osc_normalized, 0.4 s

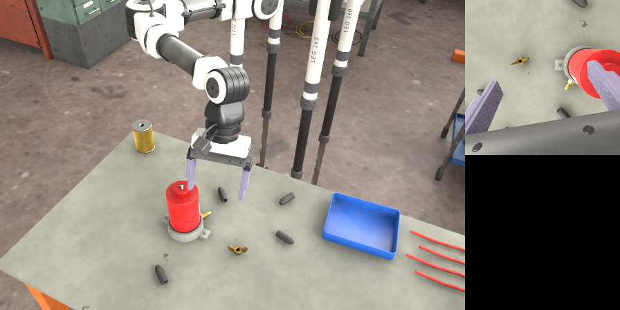R 776 252 189, 27 8 -96, 39 -92 3, 100. Camera 1217 596 808, -60 -41 -68, -58 81 2

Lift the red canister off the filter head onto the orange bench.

[-0.018, -0.457, -0.020, 0.130, -0.257, -0.121, -0.81]
